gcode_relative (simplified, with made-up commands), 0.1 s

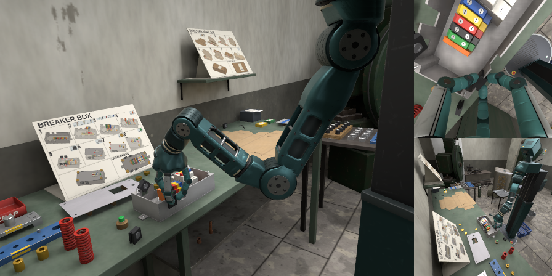R 351 339 60, 5 1 -100, -88 -47 -5, 17, tips 0 -18 152, 15 9 151, -13 7 151. Base. Camera -351 553 433, 87 -42 -27, -44 -89 -6

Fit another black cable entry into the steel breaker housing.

G91 G1 X0.0 Y0.1 Z-2.1 A0.0 B0.0 C0.0 S1.6
